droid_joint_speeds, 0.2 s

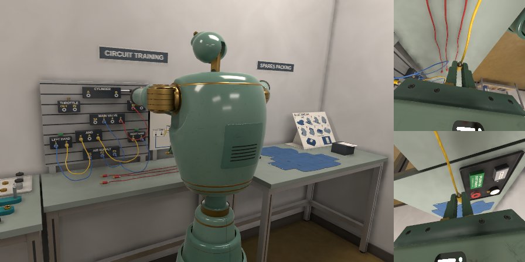R joints 112 51 -137 127 -144 105 -44, 354 -355 130, 0 -51 -86, 100 -2 1, 12. L joints 94 1 -111 101 -135 124 -35, 350 53 128, 3 50 -86, -100 5 0, 12. Torso joints 353. Base. Camera -888 647 523, 84 -51 -20, -51 -86 5

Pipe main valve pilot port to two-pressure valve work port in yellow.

[0.03, 0.04, -0.04, 0.15, -0.05, 0.05, 0.08, 1.00, 0.00, -0.02, 0.02, 0.15, 0.01, 0.04, 0.14, 1.00, 0.000, 0.000, 0.000, 0.00]
